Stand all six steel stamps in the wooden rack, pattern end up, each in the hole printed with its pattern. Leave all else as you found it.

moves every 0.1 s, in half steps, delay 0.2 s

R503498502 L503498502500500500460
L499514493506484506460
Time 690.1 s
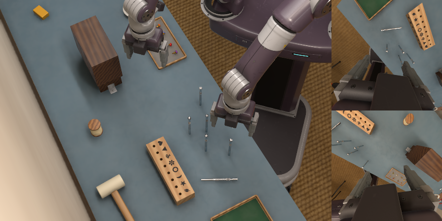C562 R471824468500600501405500531094e510719499 L530839418500600500404500530094e572736450

L495540481518458512460
L492554473526438519474
L493554471528430523500
L494548474528428523500
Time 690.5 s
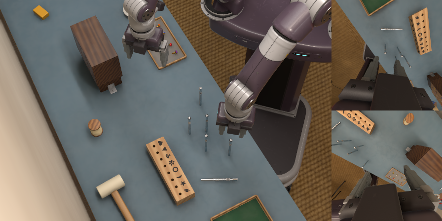C562 R471824468501600501405500531094e510719499 L529846415491599510400491504028e572742443

L494544478528428523500
L494540478528428523500
L494540478528428523500
L494540478528430523500
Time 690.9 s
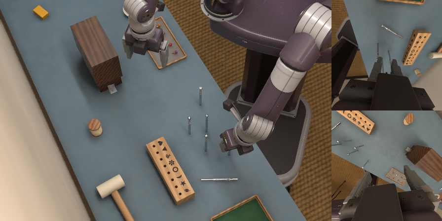C562 R471824468501600501405500531094e510719499 L527856409468593519415481451028e575750433

L494538478528432523500
L496538479527434522500
R502498501 L496540479525436521500
L495544476523436520500
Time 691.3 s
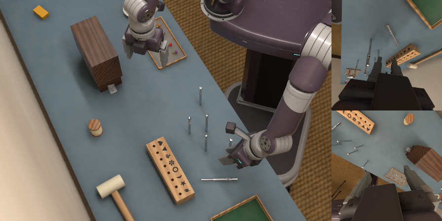C562 R471824468501600501405500531094e510719499 L525865405445582516452485414028e578759427

L495548476524438518500
L497550477519448515500
L498550483512466511500
L499538490506484506500
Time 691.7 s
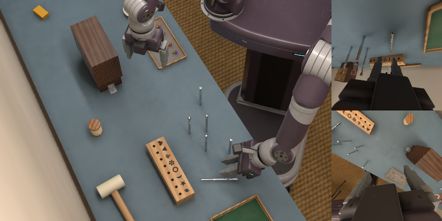C562 R471824467500600501405500531094e510719499 L524875400431573503493498400028e580770424

L499516497501494503500
L502502501
hold
hold
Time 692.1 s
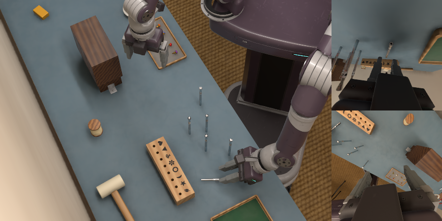C562 R471824467500600501405500531094e510719499 L524880398429571500501500400028e580776423

hold
hold
L502496501
hold
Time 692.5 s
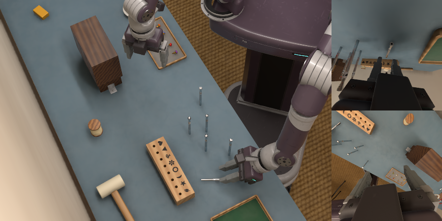C562 R471824467500600501405500531094e510719499 L524880398429571500501500400028e580776423

hold
L502500501
L503512499
L503524499
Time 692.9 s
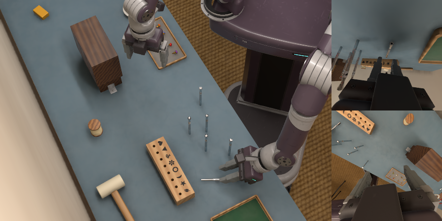C562 R471824468500600501405500531094e510719499 L524880398429571500501500400028e580775423

L504528500
L504522500
L502512501500498500500
L502506501
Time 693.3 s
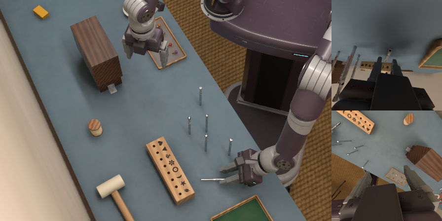C562 R471824467500600501405500531094e510719499 L524885398429571500500500400028e579780422

hold
L502498501
L502498501500500500472
hold
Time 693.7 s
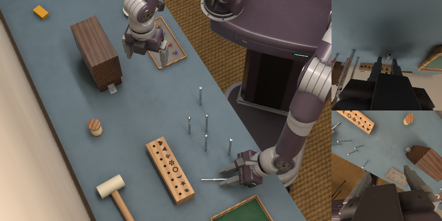C562 R471824467500600501405500531094e510719499 L524886398429571499501500400028e579781422

L502498501
hold
hold
hold
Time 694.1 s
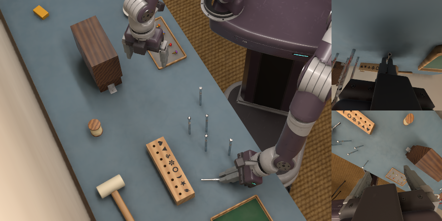C562 R471824467500600501405500531094e510719499 L524886398429571499501500400005e579781422

L496470503495506502500
L492442502487512502500
L485436503472530501500
L479448504458546502500
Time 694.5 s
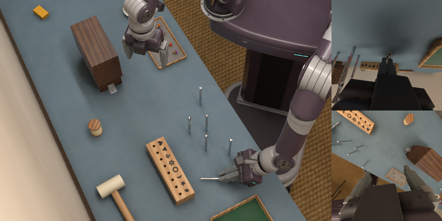C562 R471824467501600501405500531094e510719499 L523880398429570499497496400005e579776423

L479458504451554502500
L478464502449554501500
L478468502449554501500
L477472503449554501500
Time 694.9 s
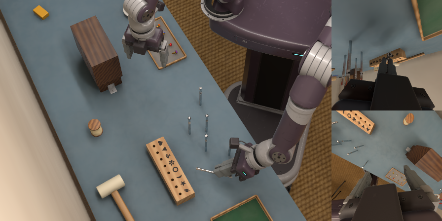C562 R471824467501600501405500531094e510719499 L518871398429570501463464415005e579770426

L477474503449554501500
L477478503449554501500
L476480502450554504500
L476480502451554502500
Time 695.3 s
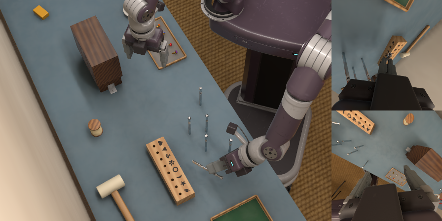C562 R471824468500600501405500531094e510719499 L513866399430571502436438454005e577768429

L475482504449554501500
L475484504448554503500
L475486504448554503500
L473486503448552503500
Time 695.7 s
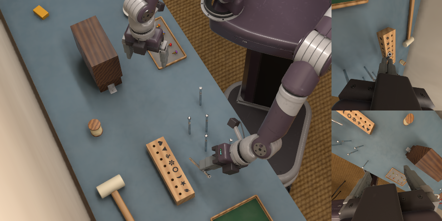C562 R471824467501600501405500531094e510719499 L507863399430571503429430508005e576768432

L471488502448552503500
L471490502451554502500
L470490504449554501500
L470488504448554503500
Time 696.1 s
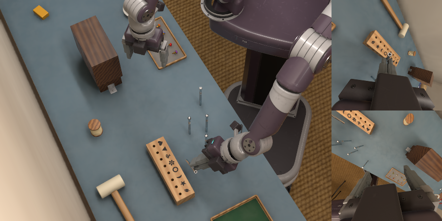C562 R471824468500600501405500531094e510719499 L501861399431572504443442558005e573770434

L469488503449554506500
L466488504450554504500
L461486504447552505500e480512507
L459486504450550507500
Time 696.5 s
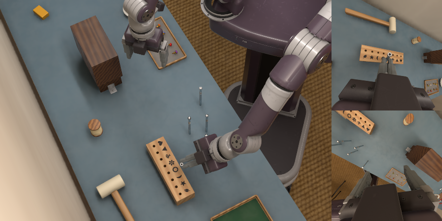C562 R471824468500600501405500531094e510719499 L494859400431573504475471592005e571773436

L468500505463538505500
L478512502477522503500
L490512501489510503500
hold
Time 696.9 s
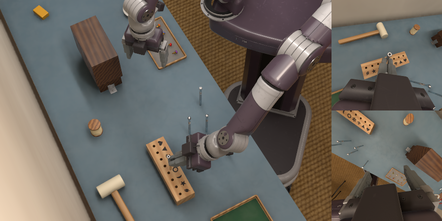C562 R471824468500600501405500531094e510719499 L486859400431572504503498600005e567777437

hold
hold
hold
hold
